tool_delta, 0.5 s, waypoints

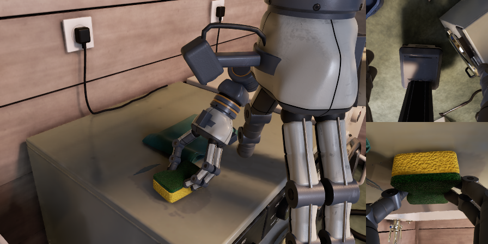R 13 398 539, -51 76 -40, 62 0 -79, 46, tips 0 -32 146, 12 32 147, -12 30 147. L 83 177 219, 0 100 0, -14 0 99, 126, tips 0 75 145, 12 -74 147, -12 -74 147. Camera 427, 1 46 89, 100 -3 0

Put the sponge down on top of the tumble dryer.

R491443510501500500485t500503500i500496500m500497499 L500500500
